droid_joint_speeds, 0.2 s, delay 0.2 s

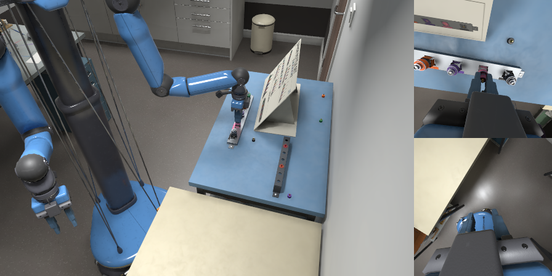R joints 11 -10 129 0 -105 0, 398 -280 228, 24 -5 -97, -20 -98 0, 40. L joints 53 6 93 0 -99 -21, 317 534 122, 0 0 -100, 54 -84 0, 14. Torso joints 822. Base. Camera 1067 -228 1067, -56 43 -71, 64 77 -4

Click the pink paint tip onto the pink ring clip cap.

[0.00, 0.00, 0.00, 0.00, 0.00, 0.00, 0.57, 0.00, 0.00, 0.01, 0.00, 0.00, 0.00, 0.70, 0.001, 0.000, 0.000, 0.00]
